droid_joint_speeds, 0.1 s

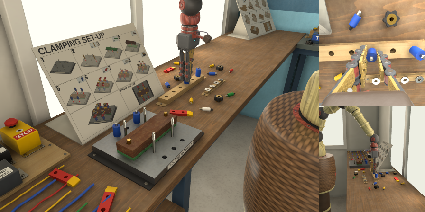R joints 18 22 34 87 0 36 -24, 581 -178 58, 1 0 -100, 11 -99 0, 20. Torso joints 263. Base. Camera 7 630 460, 59 -65 -49, -75 -67 -1

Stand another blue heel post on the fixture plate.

[0.00, -0.12, -0.05, 0.05, 0.00, 0.13, 0.00, 0.92, 0.000, 0.000, 0.000, 0.00]
